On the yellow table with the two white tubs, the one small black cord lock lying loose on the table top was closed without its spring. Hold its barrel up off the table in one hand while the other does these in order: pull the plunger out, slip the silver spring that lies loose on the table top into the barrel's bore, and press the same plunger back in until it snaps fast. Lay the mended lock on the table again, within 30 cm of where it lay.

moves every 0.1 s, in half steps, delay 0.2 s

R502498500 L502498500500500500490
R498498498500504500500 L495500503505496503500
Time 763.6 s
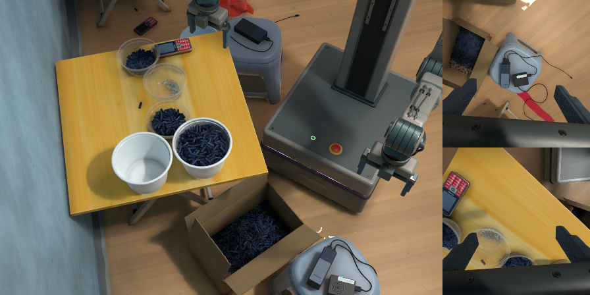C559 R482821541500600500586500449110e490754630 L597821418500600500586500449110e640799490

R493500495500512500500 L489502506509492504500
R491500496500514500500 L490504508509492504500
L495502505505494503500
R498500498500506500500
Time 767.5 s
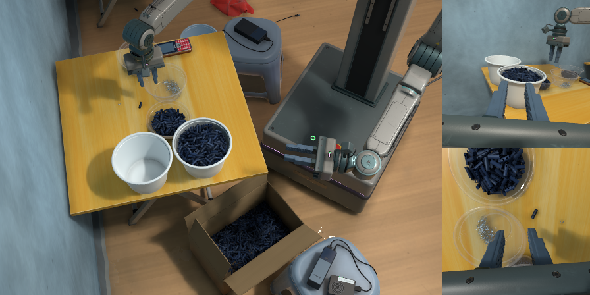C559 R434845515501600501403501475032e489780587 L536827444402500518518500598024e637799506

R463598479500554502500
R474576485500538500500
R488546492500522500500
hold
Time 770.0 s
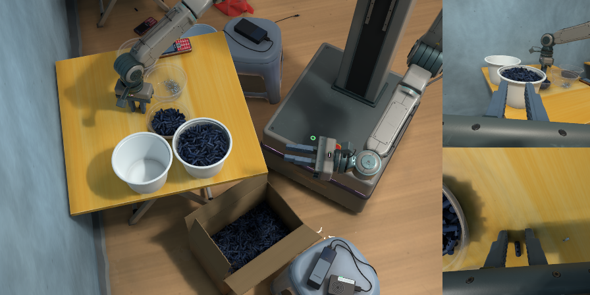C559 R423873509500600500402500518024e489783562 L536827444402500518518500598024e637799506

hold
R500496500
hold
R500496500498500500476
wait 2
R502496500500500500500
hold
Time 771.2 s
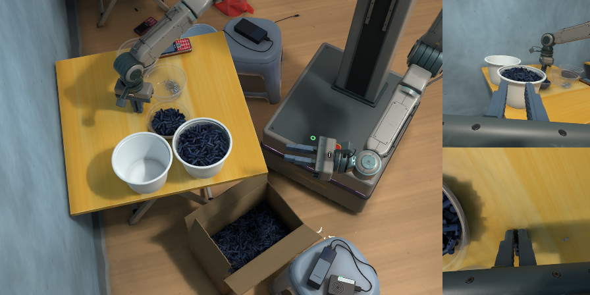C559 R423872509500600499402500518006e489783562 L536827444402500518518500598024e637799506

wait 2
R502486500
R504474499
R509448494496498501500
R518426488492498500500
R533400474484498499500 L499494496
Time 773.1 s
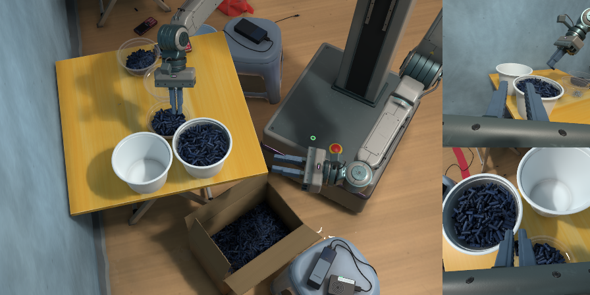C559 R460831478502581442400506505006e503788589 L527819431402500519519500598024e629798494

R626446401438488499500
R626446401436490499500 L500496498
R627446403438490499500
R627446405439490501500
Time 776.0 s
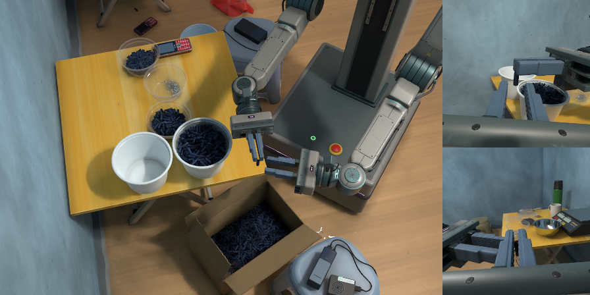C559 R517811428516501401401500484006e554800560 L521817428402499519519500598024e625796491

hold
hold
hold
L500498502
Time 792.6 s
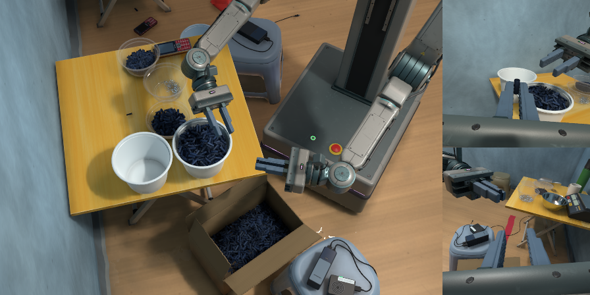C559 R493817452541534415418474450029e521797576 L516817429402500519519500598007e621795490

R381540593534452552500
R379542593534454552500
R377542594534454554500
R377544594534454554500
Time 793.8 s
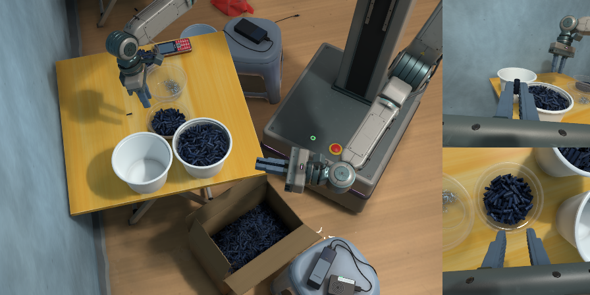C559 R434843496520597485507483402029e485780571 L515817429402500519519500598007e621795490

R445614540516478527500
R465600526510484518500
R483574514
R495546505502496508500
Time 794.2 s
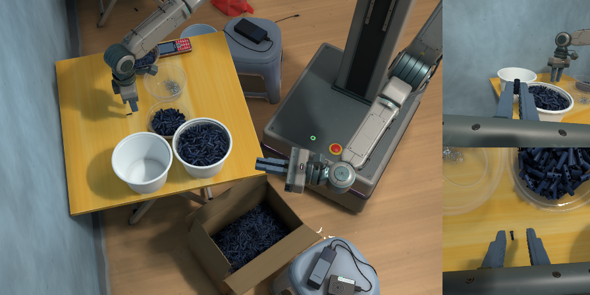C559 R421861505504600498524497403029e485780564 L515817429402500519519500598007e621795490

R500524500
R502508500
hold
R502498500500500500500
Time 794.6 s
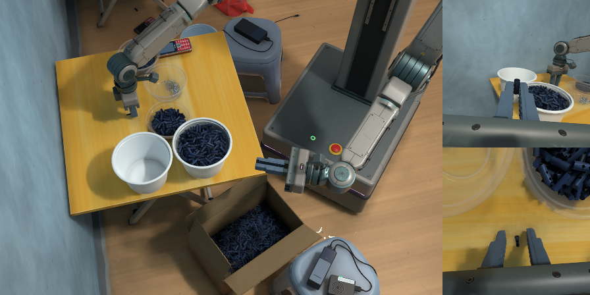C559 R420870506501600500527500404029e486781558 L516817429402500519519500598007e621795490

hold
hold
hold
R502500500500502500500
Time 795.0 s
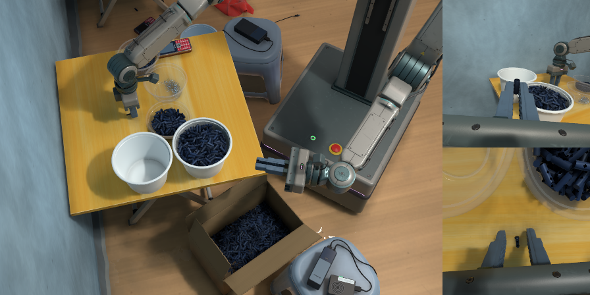C559 R420870506500600500527500404029e486781558 L516817429402500519519500598007e621795490

R504506499
R504510499
R504510499500502502500
R502506500
hold
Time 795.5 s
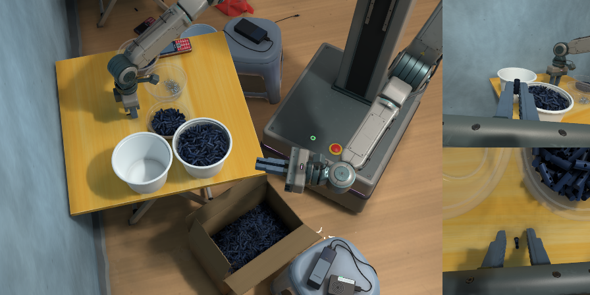C559 R420871506501600500526500403029e486780557 L516817429402500519519500598007e621795490

hold
hold
R502498502500500500472
hold
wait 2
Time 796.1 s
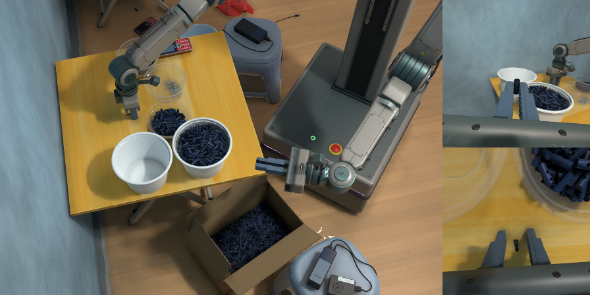C559 R420872506500600500525500403029e486781556 L515817429402500519519500598007e621795490

hold
hold
hold
hold
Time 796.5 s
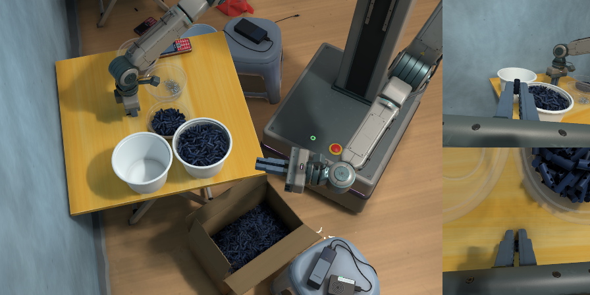C559 R420872506500600500525500403006e486781556 L515817429402500519519500598007e621795490

R502486500
R502472500
R507446496497502497500
R518422490496506493500
R532396479491512488500
R547378471490516484500
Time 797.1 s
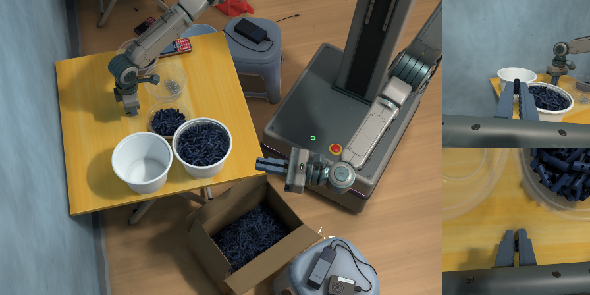C559 R420869506500600500525500403006e487781558 L515817429402500519519500598007e621795490

R561368460485520477500
R573368452482524473500
R588378442478530466500
R600392432475536460500
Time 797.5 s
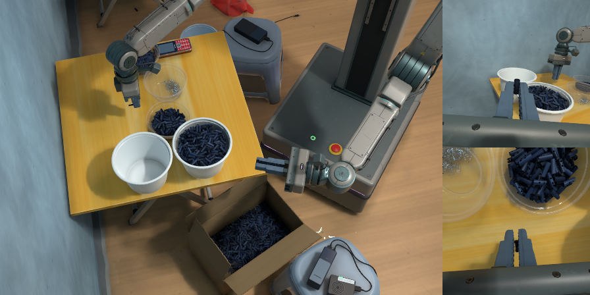C559 R426852502508600494517493402006e486781567 L516817429402500519519500598007e621795490

R612410423472540455500
R621424415469542451500
R626434410469544449500
R628440409466546448500
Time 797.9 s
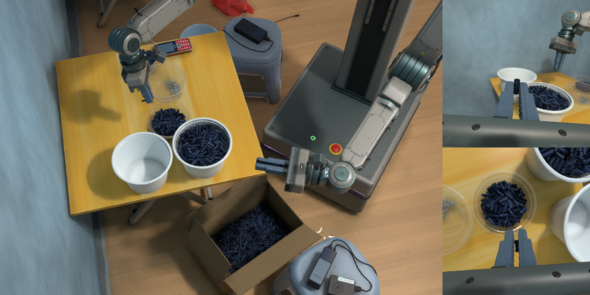C559 R441834491524595479496479402006e486780573 L516817429402500519519500598007e621795490

R625442408466548448500
R624444410466548448500
R622446408466548448500
R622450408467546450500
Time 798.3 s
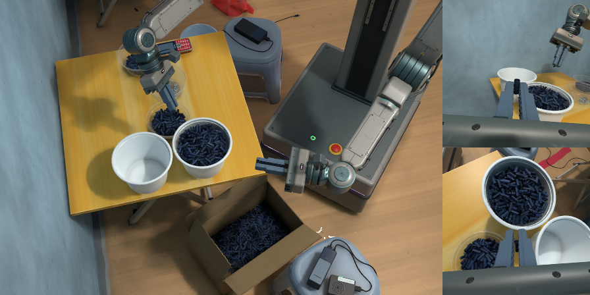C559 R461825477540580455465468412006e491784576 L515817429402500519519500598007e621795490

R620452409467546450500
R616452412467546450500
R614452412467548450500
R613452414467548450500
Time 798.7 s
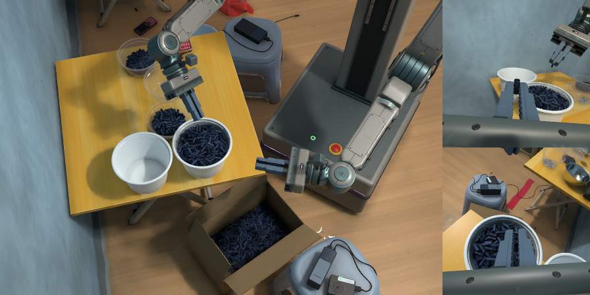C559 R480817462544558431435467431006e503790577 L515817429402500519519500598007e621795490

R611452415467546450500
R609454415467546452500
R603460419470542453500
R592468423473538459500
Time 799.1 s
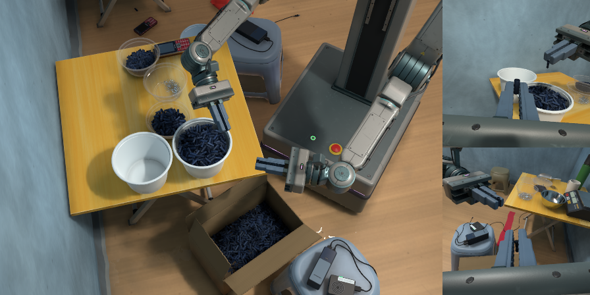C559 R498810448536532412413478456006e523797575 L515817429402500519519500598007e621795490

R573482429479530470500
R552494438487520478500
R530504451494512489500
R515506466
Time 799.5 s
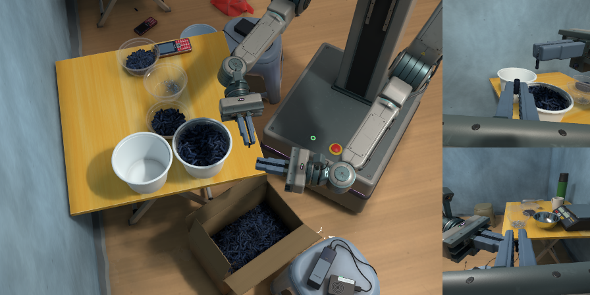C559 R512805436522512403403494477006e548800566 L516817429402500519519500598007e621795490

R506504482
hold
R502498498
hold
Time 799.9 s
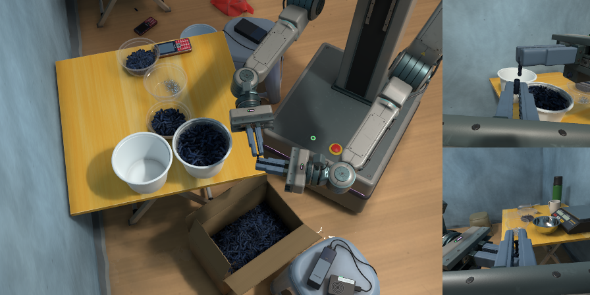C559 R517806428516507401401500484006e555800560 L516817429402500519519500598007e621795490

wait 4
R500500502
hold
hold
hold
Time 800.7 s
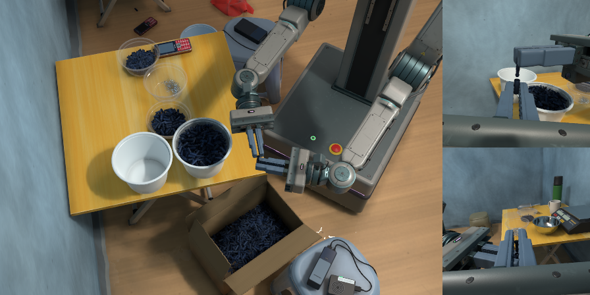C559 R517806428516507401401500484006e555800560 L516817429402500519519500598007e621795490

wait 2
R502498502
R502500502
R502504502
R502508502
R502510502
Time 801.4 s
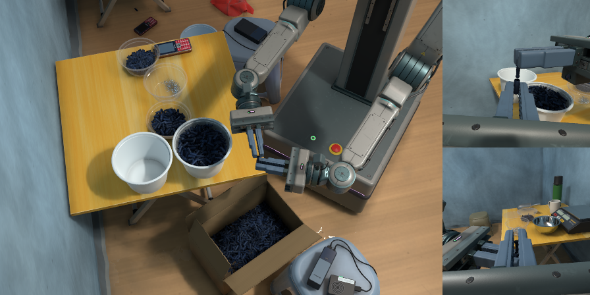C559 R517806428516507401401500484006e555800560 L516817429402500519519500598007e621795490

R502510502
R502508502
hold
R500502502
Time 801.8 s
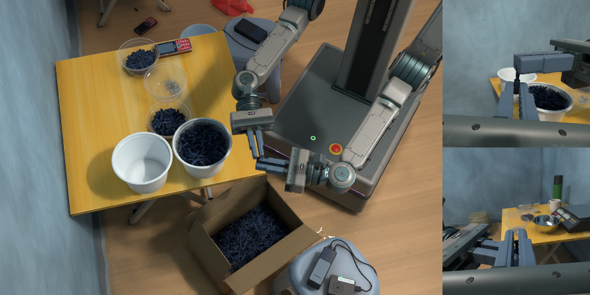C559 R517808428515507401401500484006e555800560 L516817429402500519519500598007e621795490

hold
hold
hold
R502498502500500500510
R502498502500500500507
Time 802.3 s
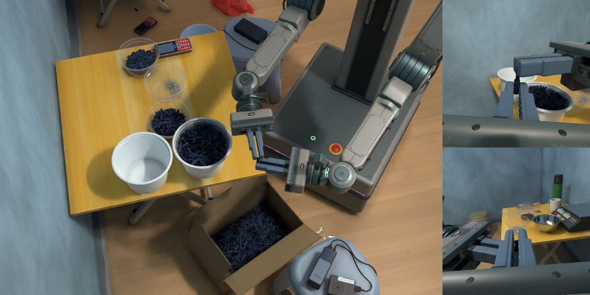C559 R517809428515507401401500484006e555800560 L516817429402500519519500598007e621795490

hold
hold
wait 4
R500496500498500498500
R500492500491498498500
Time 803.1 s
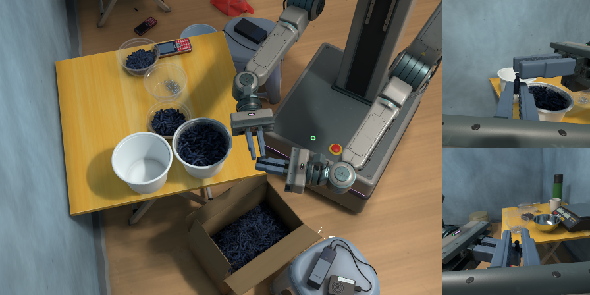C559 R517809428516507401401500484013e555800560 L516817429402500519519500598007e621795490

R498488500485498497500
R491488496
R482492494
R484498493
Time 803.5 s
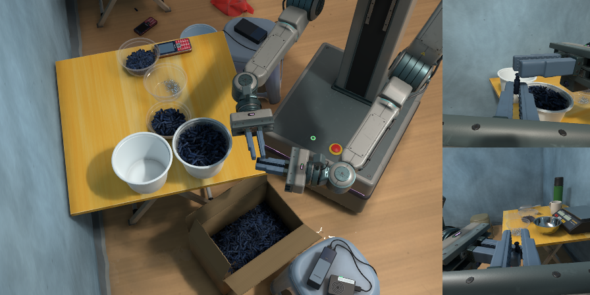C559 R517808428516503401401500484013e554800560 L516817429402500519519500598007e621795490

R489504496
R496510499
R500512500
R502514502
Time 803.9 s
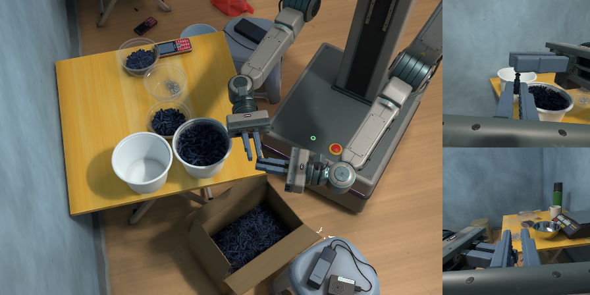C559 R515808427517500401401500483013e551800559 L516817429402500519519500598007e621795490

R503518503
R503520503
R503522503
hold
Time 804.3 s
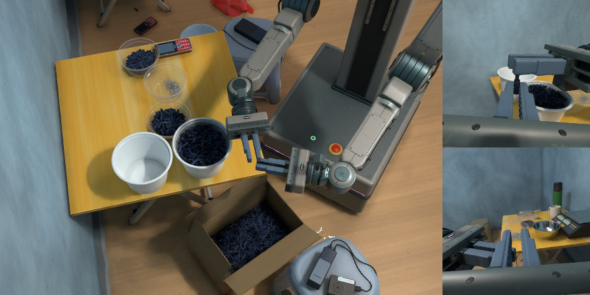C559 R515810427516499401401500484013e551800559 L516818429402501519519500598007e621795490

hold
hold
hold
R503510503502500502500
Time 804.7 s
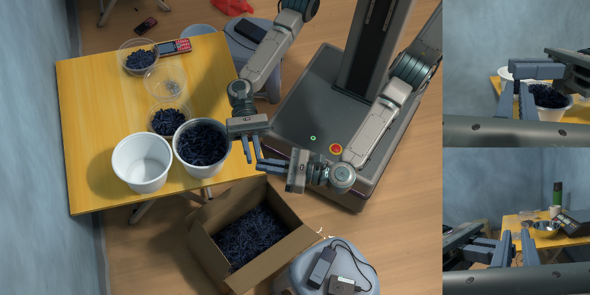C559 R515811427516499401401500484013e551800559 L516818429402501519519500598007e621795490

hold
hold
hold
R502500502
R502492502
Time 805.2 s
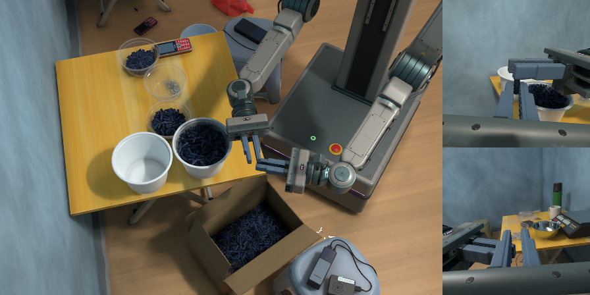C559 R515811427516498401401500484013e551800558 L516818429402501519519500598007e621795490

R502486502
R502486502
R511488506
R520492508
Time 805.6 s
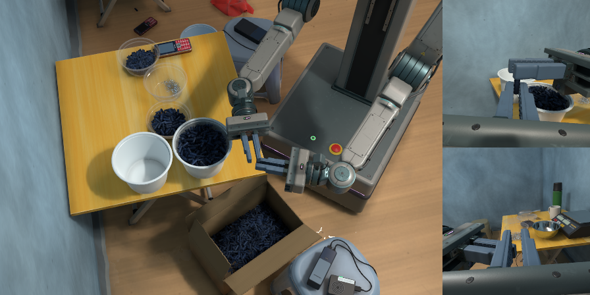C559 R515810427516499401401500484013e551800559 L516817429402500519519500598007e620795490

R520502508 L502500502
R513506505
R507508503
hold
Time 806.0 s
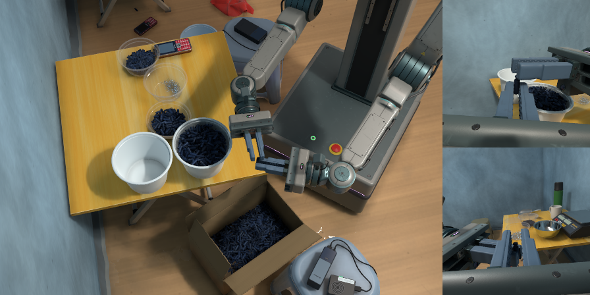C559 R517809428516500401401500484013e553800559 L516817429402499519519500598007e620795490

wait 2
R500496502500500500487
hold
R500498502
hold
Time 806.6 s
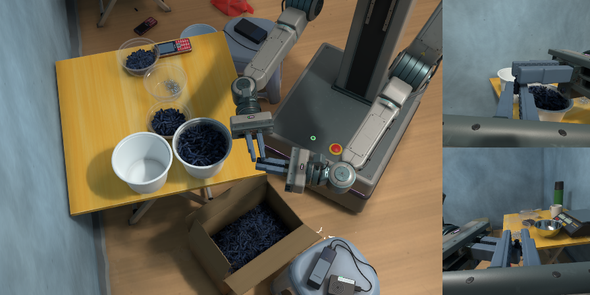C559 R517811428516500401401500484013e554800560 L516817429402500519519500598007e621795490

hold
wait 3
R502494502
R502490502
hold
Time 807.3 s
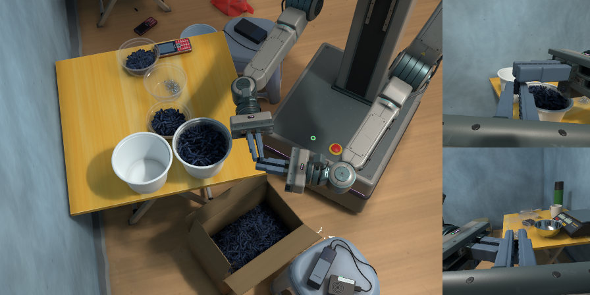C559 R517811428516500401401500484006e554800560 L516817429402500519519500598007e621795490

hold
hold
hold
hold
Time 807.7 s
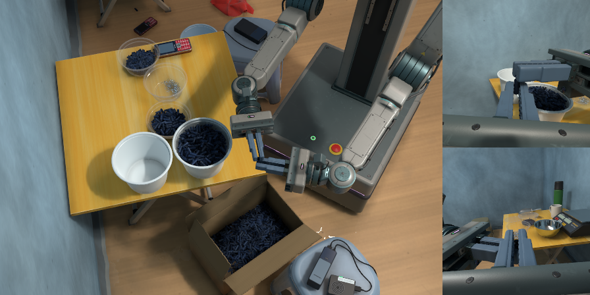C559 R517810428516500401401500484006e554800560 L516817429402499519519500598007e621795490

R500496500
R500500500 L500500500500500498515
hold
hold
R502498502
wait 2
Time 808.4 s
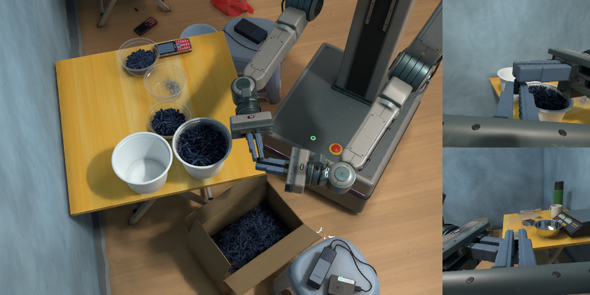C559 R517810428516500401401500484006e554800560 L516817429402500519519500598011e621795490

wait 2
R500490502 L514498499
R500482502 L532498497
R500478508 L558498492
R498478519 L573496488
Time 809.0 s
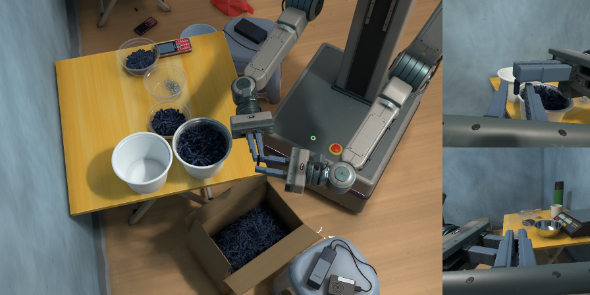C559 R517810428516500401401500484006e554800560 L516817429402500519519500598022e621795490

R493482536505500503500 L573496488
R487486554513498505500 L560496491
R478504576527496511500 L538496494
R469524593542492514500
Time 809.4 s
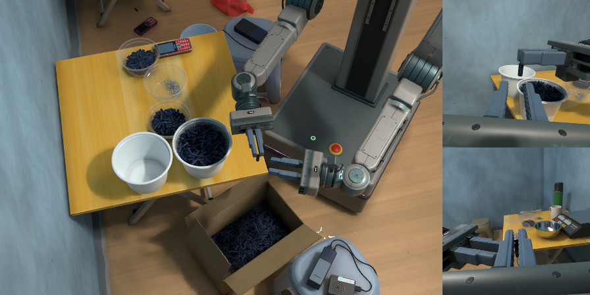C559 R517807430516501401401500484006e554800562 L526817427402500519519500598022e628797491

R461542604553490519500
R454554610562488521500 L502498502
R453562614566488523500
R449564617569490524500
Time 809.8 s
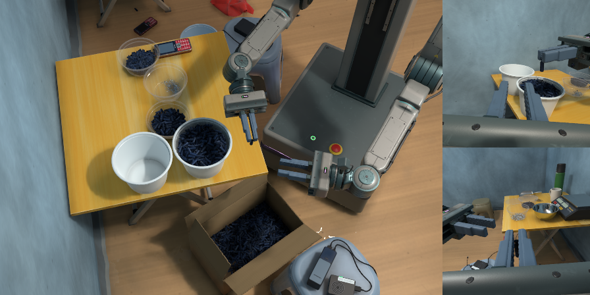C559 R513810443519521404402497480006e548800574 L530817426402500519519500598022e632798491

R450566621569490524500
R449566623569488524500
R449566623571488524500
R449568623571488526500
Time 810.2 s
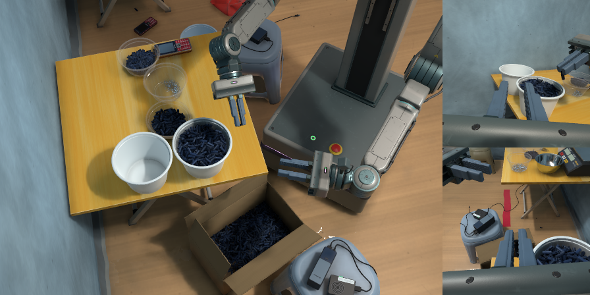C559 R505820462520556420405493471006e536798585 L531817426402500519519500598022e632798491

R449570625571488526500
R449574625569488524500
R452586619564488523500
R456596610560488520500
